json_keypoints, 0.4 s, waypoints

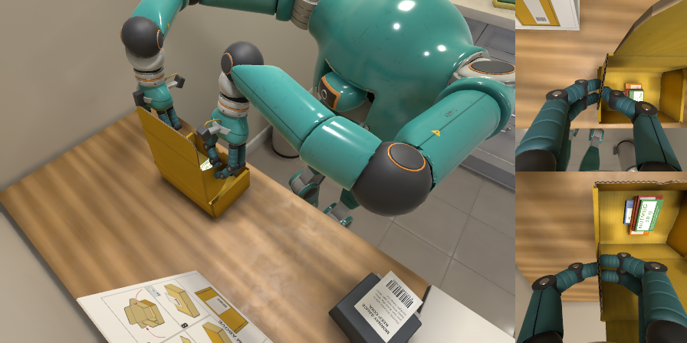R 558 -195 154, 13 4 -99, -33 95 -1, 0, tips 0 -9 129, 12 5 130, -12 5 130. L 498 -4 167, 35 8 -93, 24 -97 0, 0, tips 0 6 142, 12 -7 144, -12 -9 145. Base. Camera 640 346 655, -34 -49 -80, -83 56 1
{"right": {"points": [542.3, -199.1, 272.8, 560.9, -204.1, 154.0, 554.4, -185.2, 153.8], "thumb": [0.0, -9.3, 129.0], "index": [11.5, 5.3, 130.0], "middle": [-11.5, 5.4, 130.1]}, "left": {"points": [456.2, -14.1, 279.5, 500.4, -13.7, 167.5, 495.5, 5.6, 167.4], "thumb": [0.0, 6.2, 142.0], "index": [11.5, -6.7, 144.3], "middle": [-11.5, -8.9, 144.6]}, "base": [0.0, 0.0, 0.000]}

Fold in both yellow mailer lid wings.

{"right": {"points": [501.2, -189.8, 248.3, 549.0, -187.7, 137.8, 546.0, -167.9, 138.7], "thumb": [0.0, 5.8, 118.3], "index": [11.5, -7.1, 122.4], "middle": [-11.5, -7.2, 121.6]}, "left": {"points": [421.9, -25.9, 246.1, 493.4, -10.7, 150.4, 485.4, 7.5, 149.4], "thumb": [0.0, -13.5, 130.2], "index": [11.5, 8.7, 136.3], "middle": [-11.5, 9.8, 134.9]}, "base": [-0.1, -0.1, 0.000]}
